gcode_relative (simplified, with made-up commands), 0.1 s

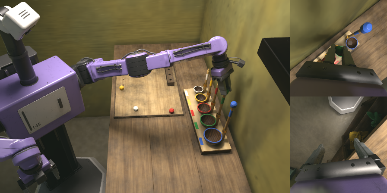R 355 -161 182, 0 0 -100, 0 100 0, 94. L 561 642 266, 41 2 -91, 4 -100 0, 25. Base. Camera 930 -194 1058, -52 49 -70, 68 73 0

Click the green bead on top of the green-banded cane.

T2 G91 G1 X-0.6 Y-0.1 Z0.0 A0.0 B0.0 C0.0 S35.9
